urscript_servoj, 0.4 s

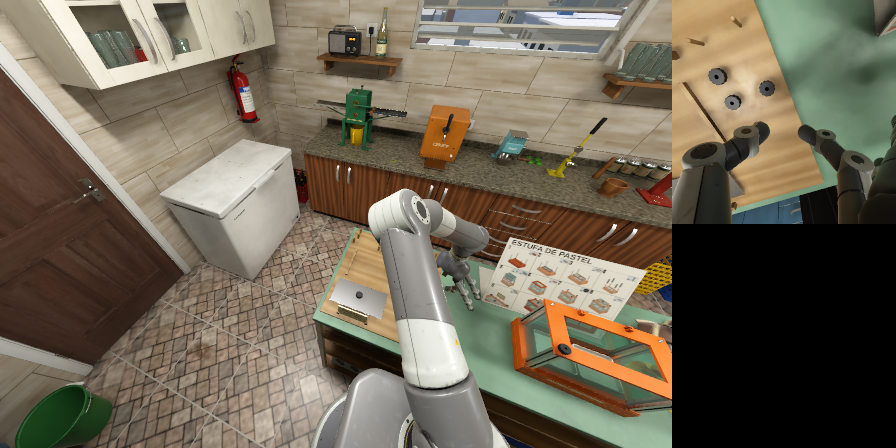R joints -35 62 -56 103 46 63 50, 598 -61 117, -2 -2 -100, -45 -89 2, 35, tips 0 -30 176, 30 124 157, 0 28 178, -30 125 157. Torso joints 923. Base. Camera 16 184 934, 66 24 -72, 34 -94 0
servoj([-0.6095, 1.0802, -0.9710, 1.7948, 0.7965, 1.0961, 0.8729])
rq_move(196)
set_thumb([0.000, -0.030, 0.176])
set_index([0.030, 0.124, 0.157])
set_middle([0.000, 0.028, 0.178])
set_ring([-0.030, 0.125, 0.157])
set_torso([0.923])
set_base([0.000, 0.000, 0.0000])

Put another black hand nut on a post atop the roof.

servoj([-0.6093, 1.1210, -0.8308, 1.6622, 0.7667, 1.0002, 0.5681])
set_ring([-0.030, 0.124, 0.158])
set_base([0.000, 0.000, 0.0002])
